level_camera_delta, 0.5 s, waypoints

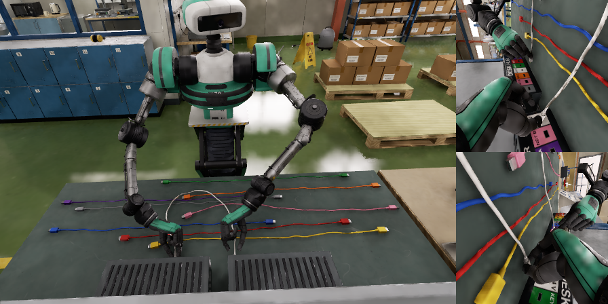R -207 779 483, 19 72 -66, 96 -1 26, 0, tips 17 36 124, 16 56 126, 7 45 63, -10 42 56, -22 42 51. L -6 731 476, 1 70 -71, 100 -1 1, 11, tips 16 -28 124, 15 -65 125, 7 -43 74, -10 -40 66, -21 -39 60. Base. Camera 795, -2 59 81, 100 3 0

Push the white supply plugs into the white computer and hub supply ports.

R470494541523495506500t499509497i501491497m500500501r500500501l501499501 L500500500500500500501t500500500i500500500m500500500r500500500l500500500 B500500500
